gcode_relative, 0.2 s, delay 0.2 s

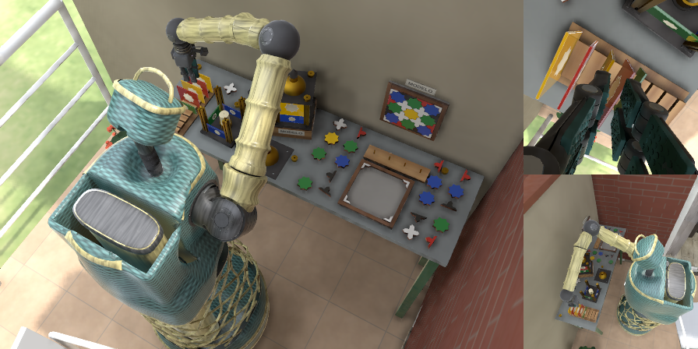R 548 266 177, 0 -1 -100, -97 -24 1, 14. Base. Camera -401 -694 1678, 40 29 -87, 49 -87 -6

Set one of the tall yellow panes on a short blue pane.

G91 G1 X3.1 Y7.4 Z-15.7 A-0.2 B0.1 C-2.6 S14.0
